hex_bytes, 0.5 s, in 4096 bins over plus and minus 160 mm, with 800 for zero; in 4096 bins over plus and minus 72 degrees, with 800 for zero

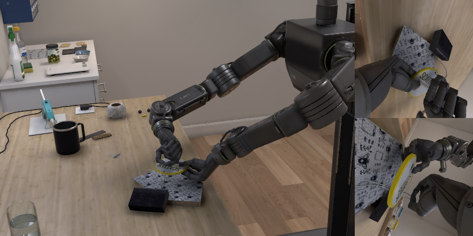R -74 628 1224, -45 43 -78, 87 0 -50, 0, tips 15 34 90, 16 43 91, 5 37 55, -8 35 49, -18 34 44. L -17 656 1257, -91 2 42, 5 -99 16, 0, tips 13 -32 104, 18 -46 105, 3 -43 104, -11 -41 102, -24 -41 92. Camera 728, -2 37 93, 100 5 0

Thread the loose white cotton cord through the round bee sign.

8018047FC800800800FFF8008008008008008008008008008008008008008008008067F27FC800800800FFF800800800800800800800800800800800800800800800
